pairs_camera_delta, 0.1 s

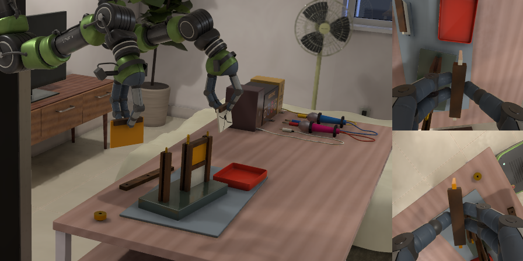R -161 -26 1533, -6 96 28, -61 -26 75, 11, tips 0 -14 144, 12 14 146, -12 14 146. L 78 -69 1805, 7 97 23, 90 4 -43, 11, tips 0 14 144, 12 -14 146, -12 -14 146. Base. Camera 700, 6 -96 -28

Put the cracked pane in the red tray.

R: position x=+0 y=+0 z=+0 grip=-11 thumb thumb_x=+0 thumb_y=+10 thumb_z=-4 index index_x=+0 index_y=-10 index_z=-4 middle middle_x=+0 middle_y=-9 middle_z=-4 | L: position x=+47 y=+13 z=+56 rotation rx=-1.6 ry=-2.5 rz=-4.3 grip=-11 thumb thumb_x=+0 thumb_y=-11 thumb_z=-4 index index_x=+0 index_y=+9 index_z=-4 middle middle_x=+0 middle_y=+10 middle_z=-3 | base forward=+0 left=+0 turn_left=+0.0
